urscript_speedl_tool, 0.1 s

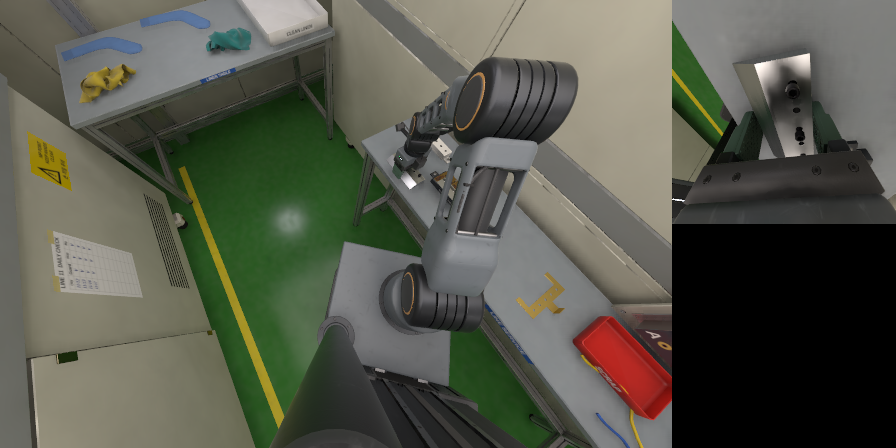R 241 655 460, 0 100 0, 87 0 50, 60. Base. Camera 667, 0 93 36, 100 0 0

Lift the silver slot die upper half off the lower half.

speedl(in_tool([0.000, 0.000, 0.000, 0.00, 0.00, 0.00]), a=5)
rq_move(52)
set_base([0.000, 0.000, 0.00])
